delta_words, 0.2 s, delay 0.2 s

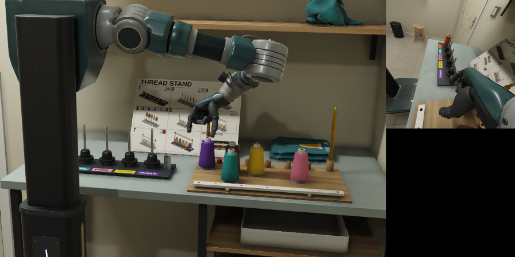R 33 430 1585, -20 93 -29, -84 -1 55, 49, tips 15 3 125, 15 90 126, 6 44 74, -10 41 66, -21 39 60. Base. Camera 602, 1 26 97, 100 -2 0

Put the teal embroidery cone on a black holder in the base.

R right 82 down 22 near 21 ccw 1 open 1t500500500i501500500m500500500l500500499 B500500500
